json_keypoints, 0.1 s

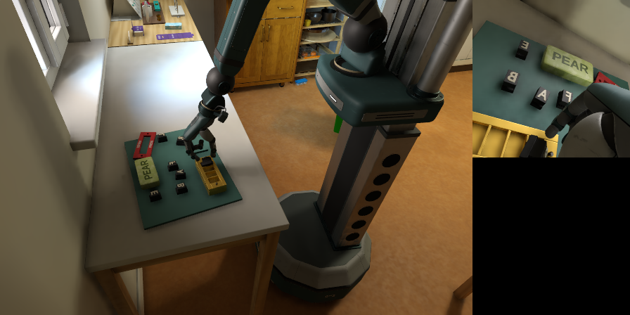R 523 111 865, -27 16 -95, 95 -11 -29, 20, tips 15 23 124, 15 71 125, 6 44 74. Camera 542 796 1479, -12 -73 -67, -99 14 3
{"arm": {"points": [555.7, 91.3, 978.6, 504.0, 112.9, 870.7, 542.0, 108.6, 859.0], "thumb": [14.5, 22.5, 124.4], "index": [15.1, 71.3, 125.2], "middle": [6.1, 43.5, 74.0]}}

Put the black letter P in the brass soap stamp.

{"arm": {"points": [553.4, 92.8, 972.2, 501.6, 113.9, 864.2, 539.3, 109.9, 852.6], "thumb": [14.7, 22.5, 124.5], "index": [14.7, 70.9, 125.2], "middle": [6.0, 43.5, 74.1]}}
